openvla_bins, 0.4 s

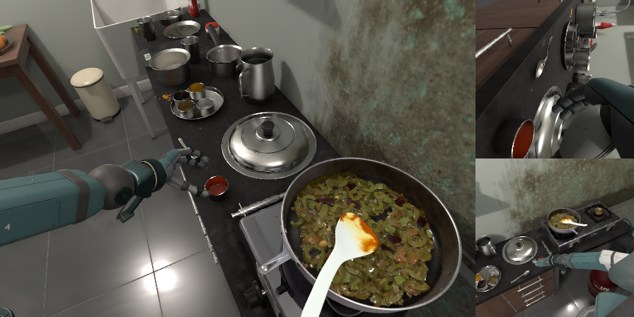R -83 43 660, 76 34 55, -16 -73 67, 80, tips 15 -1 125, 21 94 125, 4 94 125. Camera 589, -10 -66 -74

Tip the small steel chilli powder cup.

136 140 143 128 130 129 213 128 128 128 128 128 128 128 128 128
